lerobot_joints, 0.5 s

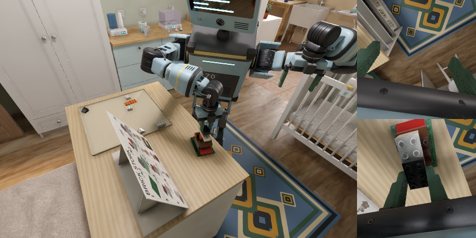R joints 128 11 -103 90 103 -80 48, 481 0 980, 0 -1 -100, -48 88 -1, 31. L joints 149 70 -86 120 -59 115 -123, 338 340 1185, 0 0 -100, 0 100 0, 110. Torso joints 431. Base. Camera 1100 17 1583, -72 -18 -67, -25 97 2
{"right_j1.pos": 127.5, "right_j2.pos": 10.8, "right_j3.pos": -103.1, "right_j4.pos": 90.0, "right_j5.pos": 103.3, "right_j6.pos": -80.4, "right_j7.pos": 48.0, "right_grip.pos": 28, "left_j1.pos": 149.5, "left_j2.pos": 70.1, "left_j3.pos": -85.8, "left_j4.pos": 119.9, "left_j5.pos": -58.5, "left_j6.pos": 115.1, "left_j7.pos": -122.6, "left_grip.pos": 100, "t1.pos": 430.5, "forward.pos": 0.0, "left.pos": 0.0, "turn_left.pos": 0.0}

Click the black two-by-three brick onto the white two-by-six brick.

{"right_j1.pos": 125.9, "right_j2.pos": 10.6, "right_j3.pos": -103.9, "right_j4.pos": 89.8, "right_j5.pos": 101.8, "right_j6.pos": -79.3, "right_j7.pos": 48.1, "right_grip.pos": 0, "left_j1.pos": 149.4, "left_j2.pos": 70.0, "left_j3.pos": -85.8, "left_j4.pos": 119.6, "left_j5.pos": -58.7, "left_j6.pos": 115.1, "left_j7.pos": -122.7, "left_grip.pos": 100, "t1.pos": 430.4, "forward.pos": 0.0, "left.pos": 0.1, "turn_left.pos": 0.0}
